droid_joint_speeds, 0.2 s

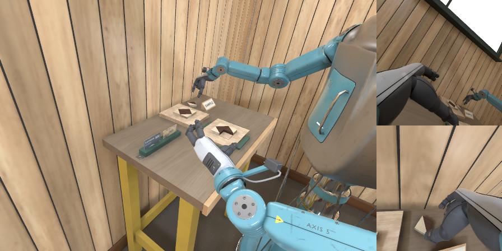R joints 45 26 -25 65 10 -64 70, 654 -365 79, 26 21 -94, 64 -77 0, 46, tips 15 5 124, 15 89 126, 7 44 74. L joints 0 59 -19 98 -6 40 128, 426 243 199, 6 -99 -12, -95 -2 -32, 96, tips 15 12 123, 21 -106 124, 4 -106 125. Torso joints 384. Base. Camera 369 697 476, 25 -84 -49, -94 -33 8

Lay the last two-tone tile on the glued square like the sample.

[0.03, -0.15, -0.04, -0.40, -0.12, 0.32, 0.04, 0.60, 0.000, 0.016, 0.000, 0.000, -0.010, 0.000, 0.000, 0.000, 0.000, 0.00, 0.00, 0.00, 0.00, 0.00, 0.00, 0.00, 0.00, 0.000, 0.000, 0.000, 0.000, 0.000, 0.000, 0.000, 0.000, 0.000, 0.000, 0.000, 0.000, 0.00]
